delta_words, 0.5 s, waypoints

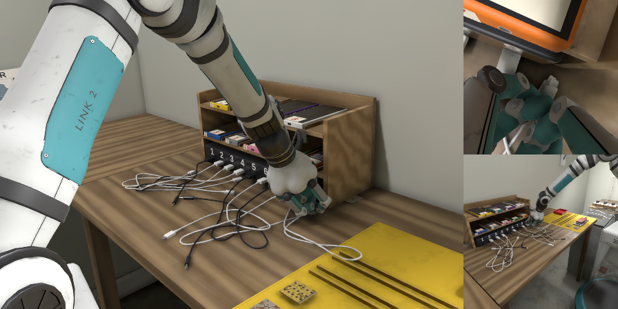R 133 449 862, 38 89 24, 17 19 -97, 12, tips 0 -12 132, -21 7 91, 10 12 131, 14 0 116, 11 -10 115. Base. Camera 459, -2 34 94, 100 7 0

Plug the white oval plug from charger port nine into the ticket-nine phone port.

R right 1 down 7 away 1 tipaway 0 close 12t500502498i501500502m496496496r499494495l502506495 B500500500
